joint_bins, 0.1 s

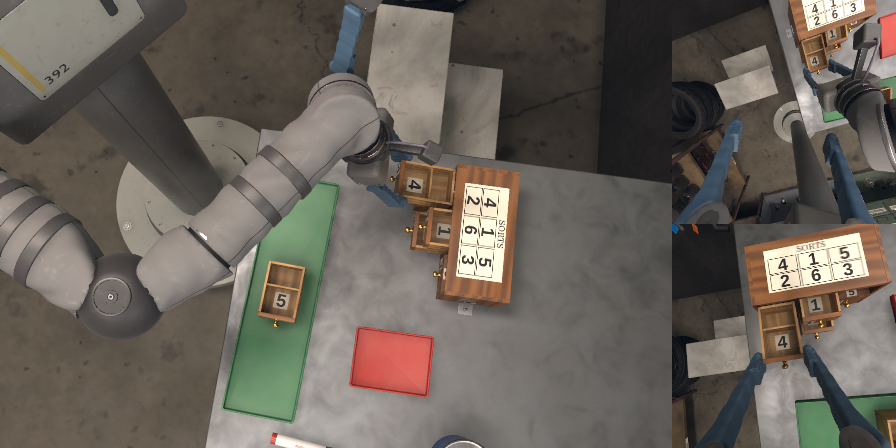R joints 82 -7 -90 86 -144 94 28, 484 224 932, 28 23 -93, 62 -78 0, 59. L joints 102 66 -70 130 -121 142 -155, 347 284 1139, 0 0 -100, 19 -98 0, 124. Camera 610 -40 1860, -15 15 -98, 69 72 0

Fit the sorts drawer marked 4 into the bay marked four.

128 128 128 128 128 128 128 101 128 128 128 128 128 128 128 255
